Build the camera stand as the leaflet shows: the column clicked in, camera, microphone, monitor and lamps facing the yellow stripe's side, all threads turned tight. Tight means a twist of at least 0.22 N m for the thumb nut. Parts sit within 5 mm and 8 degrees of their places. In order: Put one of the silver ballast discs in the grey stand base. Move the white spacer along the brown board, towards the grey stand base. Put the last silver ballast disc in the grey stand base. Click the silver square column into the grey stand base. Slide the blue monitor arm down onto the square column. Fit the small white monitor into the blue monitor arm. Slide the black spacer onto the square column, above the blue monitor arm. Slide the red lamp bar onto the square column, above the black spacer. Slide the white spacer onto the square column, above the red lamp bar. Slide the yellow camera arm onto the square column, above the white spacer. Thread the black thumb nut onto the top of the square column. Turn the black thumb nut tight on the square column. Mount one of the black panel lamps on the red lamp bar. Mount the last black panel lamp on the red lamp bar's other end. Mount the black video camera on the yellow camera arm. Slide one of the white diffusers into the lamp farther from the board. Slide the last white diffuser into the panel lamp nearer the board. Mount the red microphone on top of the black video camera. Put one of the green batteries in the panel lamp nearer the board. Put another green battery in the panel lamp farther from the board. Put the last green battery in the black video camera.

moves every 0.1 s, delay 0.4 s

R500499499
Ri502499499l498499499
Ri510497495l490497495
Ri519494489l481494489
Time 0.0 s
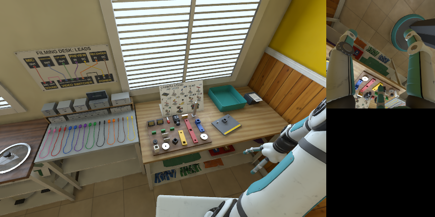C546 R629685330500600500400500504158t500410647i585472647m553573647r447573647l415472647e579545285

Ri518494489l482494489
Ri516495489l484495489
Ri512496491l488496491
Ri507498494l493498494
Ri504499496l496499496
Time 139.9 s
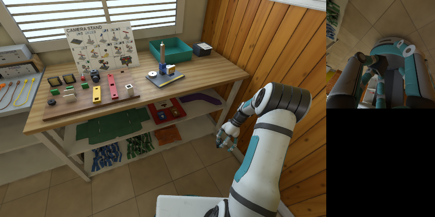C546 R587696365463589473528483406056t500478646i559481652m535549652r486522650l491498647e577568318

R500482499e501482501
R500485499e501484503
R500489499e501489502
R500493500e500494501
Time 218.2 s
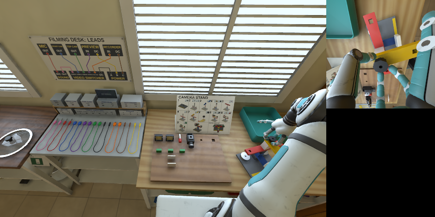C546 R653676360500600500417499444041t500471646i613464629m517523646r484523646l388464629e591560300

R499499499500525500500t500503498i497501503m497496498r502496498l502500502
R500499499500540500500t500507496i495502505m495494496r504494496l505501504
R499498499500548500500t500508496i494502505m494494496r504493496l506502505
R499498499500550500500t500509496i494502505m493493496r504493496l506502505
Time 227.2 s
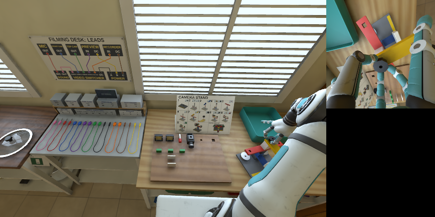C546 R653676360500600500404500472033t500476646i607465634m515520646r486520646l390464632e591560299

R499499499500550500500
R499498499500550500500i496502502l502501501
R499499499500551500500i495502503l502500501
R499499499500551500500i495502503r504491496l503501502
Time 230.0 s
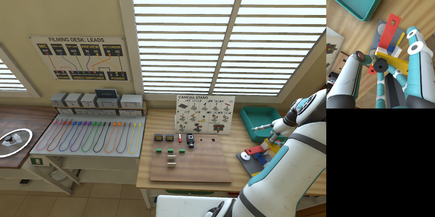C546 R653676360500600501460500408032t500476646i591471645m514520646r486520646l400468640e591560299

R499499499500499500500t500508496m497494497r503493497
R499499499500498500500t500502499m499498499r501498499
R499498499500497500500t500499500m500501500r500501500
R499499499500493500500m500501500
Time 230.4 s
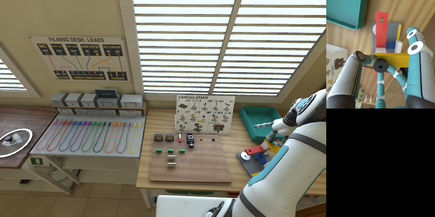C546 R653676360500600500439500421032t500476646i591471645m514520646r486520646l400468640e591560299

R499499499500485500500m500501500r499501500
R499499499500469500500t500499500m501501500r499501500
R499499499500454500500t500498500m502502500r498502500
R499499499500449500500m503501500r499502500
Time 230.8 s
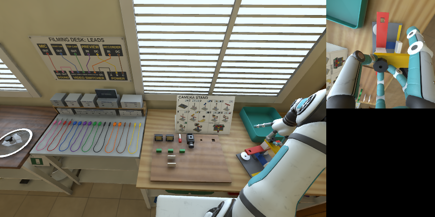C546 R653676360500600500441500419034t500475646i591471645m515520646r485520646l400468640e591560299

R499499499500448500500t500497500i508497495m502501500r499502500l495498496
R500499499500448500500i513496492m501501500l494498496
R500499499500448500500i516495489r499501500l490497492
R499498499501448500500t500499500i512496491
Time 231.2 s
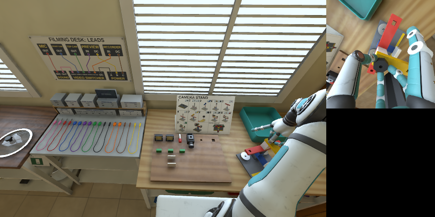C546 R653676360500600500472500404037t500474646i591471645m515522646r485521646l400468640e591560300

R499498499501448500500i510496492
R499499499500448500500l495498496
R499499499500448500500
R500499499500448500500i502500498
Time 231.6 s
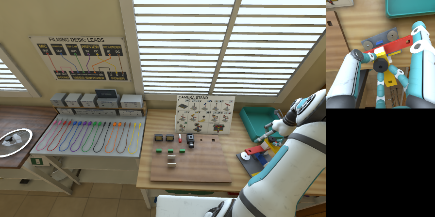C546 R653676360500600500558500418042t500471646i602467638m517523646r483523646l395466636e591560300

R500499499500448500500i501500499
R499499499500448500500
R499499499500448500500
R499499499500449500500
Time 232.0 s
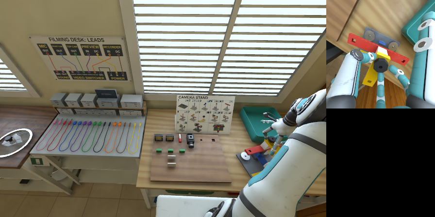C546 R653676360500600500599500484043t500470646i612463630m517524646r483524646l389464631e591560299

R499499499500449500500
R499499499500448500500
R499499499500448500500
R499499499500448500500
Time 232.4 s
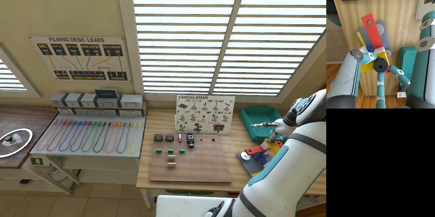C546 R653676360500600500580500559043t500470646i613464629m517524646r483524646l389464631e591560300

R499499499500448500500
R499499499500448500500
R499499499500448500500
R499499499500448500500
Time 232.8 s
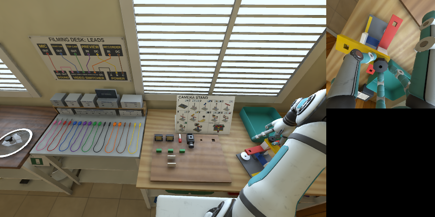C546 R653676360500600500515500599043t500470646i613464629m517524646r483524646l389464631e591560300

R499499499500448500500
R499498499500448500500
R499498499501448500500
R499499499501448500500
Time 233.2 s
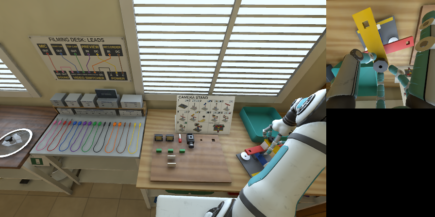C546 R653676360500600499439500580043t500470646i613464629m517524646r483524646l389464631e591560300

R500499498500449500500
R500499499500449500500
R499499499500464500500
R499499499500485500500
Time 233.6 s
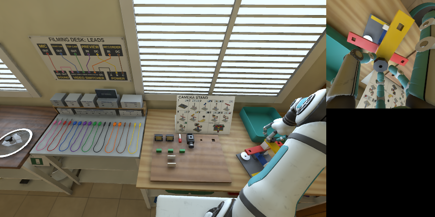C546 R653676360500600499402500522043t500470646i613464629m517524646r483524646l389464631e591560300

hold
hold
hold
hold
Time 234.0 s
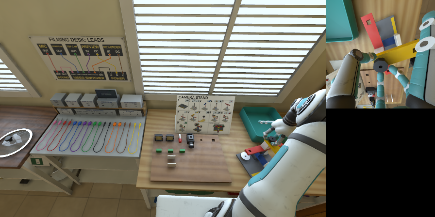C546 R653676360500600499416500446043t500470646i613464629m517524646r483524646l389464631e591560300

Rt500502500m499499500r500499500
R499499499501501499500t500505500m498497500r502497500
R499499499501502499500
R499498499500504500500t500505500m498497500
R499499499500510500500m498497500r502497500
R499499499500518500500t500501500r502497501
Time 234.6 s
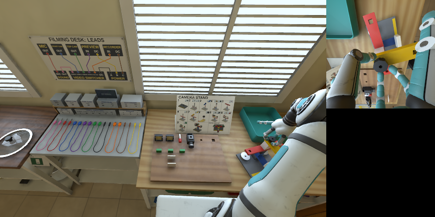C546 R653676360500600499417500444043t500471646i613464629m517524646r483524646l389464631e591560300

R499499499500532500500t500502499m499499500r501500500
R499499499500544500500t500507497i497501503m496497498r502497498l500501500
R499499499500549500500t500511495i494502505m493495496r504494496l504501503
R499499499500550500500t500513493m492493495r505492495l506502505
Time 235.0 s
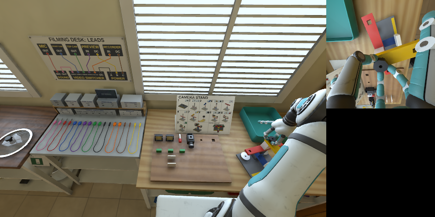C546 R653676360501600500413500451034t500476647i613464629m515520646r485521646l389464631e591560299

R499499499500551500500i494502505l506502505
R499499499500551500500t500513494i494502505m492492495r506492496l504501503
R499498500500551500500i494502505l502501502
R499498500500550499500i494502504
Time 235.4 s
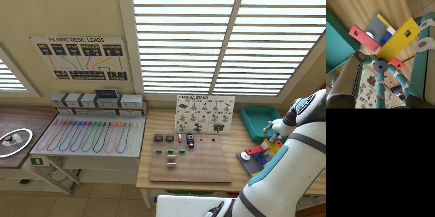C546 R653676360500600500400500509032t500477646i611464631m515519646r486520646l391465633e591560300

R499499500500550499500t500512494i494502504l501500500
R499499499500552500500i494502504
R499499499500553500500i494502504l502501501
R499499499500553500500l505502503
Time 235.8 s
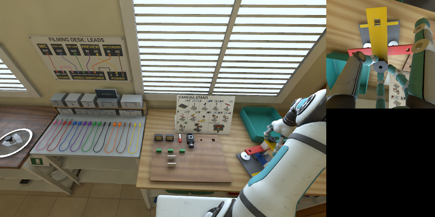C546 R653676360500600499428500569031t500478646i604466636m515519646r486519646l399467639e591560300

R499499499500553500500
R500499499500553500500
R500499499500553500500l504501502
R499499499500552500500
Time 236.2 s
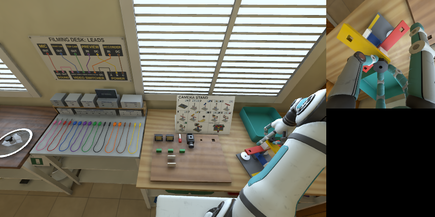C546 R653676360500600499498501600031t500477646i597469641m515519646r486519646l401467640e591560300

R499499499500551499500
R500499499500551499500l503501501
R500499499501551500500
R500499499501551500500
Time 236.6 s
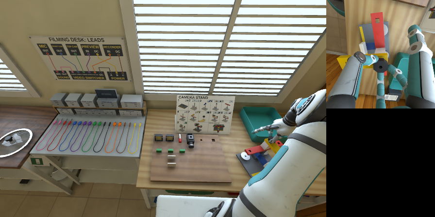C546 R653676360499600499571501571031t500477646i594470644m514519646r486519646l405469643e591560300

R499499499500551500500
R499499499500550500500
R499499499500550500500
R499499498500551500500
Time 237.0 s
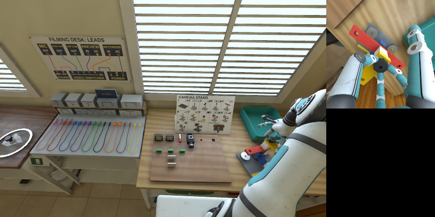C546 R653676360500600500600500501031t500477646i594470644m514519646r486519646l409470644e591560300

R499499499500551500500
R499499499500551500500
R499499499500550500500
R499499499500550499500m491493495l501500500
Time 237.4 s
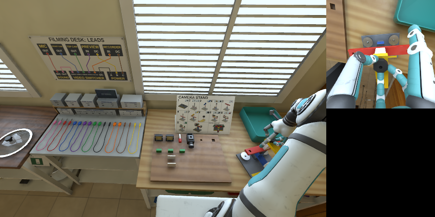C546 R653677360500600500565501424031t500478646i594470644m515519646r486519646l410471645e591560300

R499499499500551499500
R499498499500541500500
R499498499500521500500
Rt500510495m492494496r505493496
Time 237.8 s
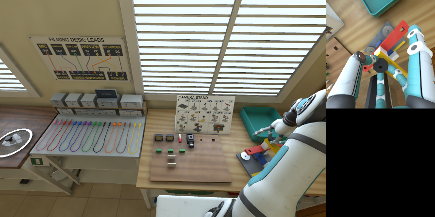C546 R653677360500600500503500400031t500478646i594470644m515519646r486520646l410471645e591560300

Rt500508497m493495497r504495497
Rt500509496
Rt500505498m496497498r503497498
R498499499500499500500t500501500m500499500r501499500
